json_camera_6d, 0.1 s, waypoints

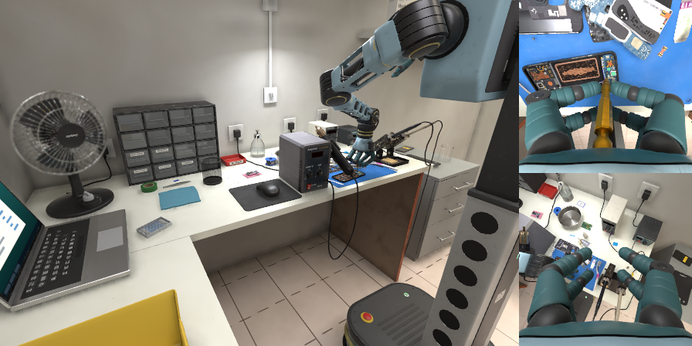R 575 -438 1136, -49 57 66, 62 -31 72, 35, tips 19 -26 131, 19 26 131, -19 26 131, -19 -26 131. L 436 -25 1142, 2 92 39, 92 -17 36, 9, tips 19 13 109, 19 -12 109, -19 -7 110, -19 6 110. Base. Camera 1214, -2 -92 -39
{"right": {"position": [0.575, -0.438, 1.136], "rotation": [-0.616, -0.763, 0.195, 0.616, -0.312, 0.723], "gripper": 0.035, "thumb": [0.019, -0.026, 0.131], "index": [0.019, 0.026, 0.131], "middle": [-0.019, 0.026, 0.131], "ring": [-0.019, -0.026, 0.131]}, "left": {"position": [0.436, -0.025, 1.142], "rotation": [-0.401, -0.350, 0.846, 0.916, -0.169, 0.364], "gripper": 0.009, "thumb": [0.019, 0.013, 0.109], "index": [0.019, -0.012, 0.109], "middle": [-0.019, -0.007, 0.110], "ring": [-0.019, 0.006, 0.110]}, "base": [0.000, 0.000, 0.000]}

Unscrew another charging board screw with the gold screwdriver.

{"right": {"position": [0.575, -0.439, 1.137], "rotation": [-0.615, -0.764, 0.194, 0.616, -0.312, 0.724], "gripper": 0.034, "thumb": [0.019, -0.025, 0.131], "index": [0.019, 0.026, 0.131], "middle": [-0.019, 0.026, 0.131], "ring": [-0.019, -0.027, 0.131]}, "left": {"position": [0.444, -0.026, 1.147], "rotation": [-0.805, -0.213, 0.554, 0.593, -0.324, 0.737], "gripper": 0.000, "thumb": [0.019, 0.006, 0.105], "index": [0.019, -0.003, 0.103], "middle": [-0.019, -0.001, 0.104], "ring": [-0.019, 0.001, 0.104]}, "base": [0.000, 0.000, 0.000]}
